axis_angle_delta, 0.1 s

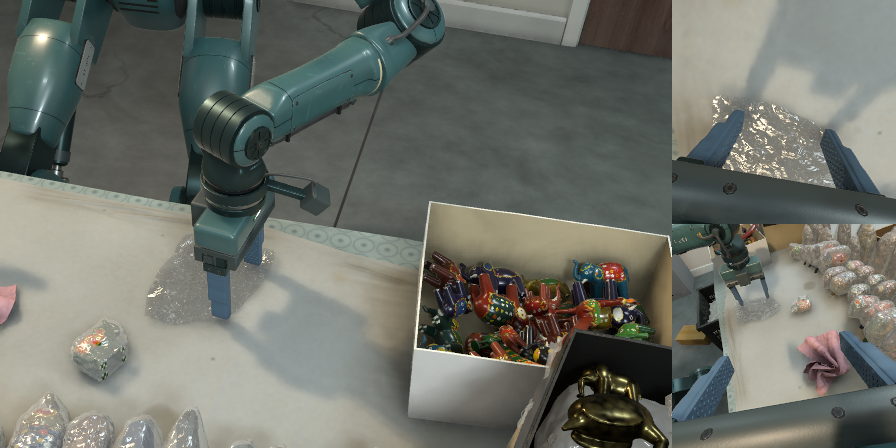R 447 -104 202, 27 82 -50, 95 -31 1, 110. L 462 260 19, -1 0 -100, 98 -21 -1, 80. Camera 1125 401 699, -75 -4 -66, -11 99 6

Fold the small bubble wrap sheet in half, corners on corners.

left position: 0.0 0.0 -0.9; rotation: 0.16 -0.98 0.12 0.1
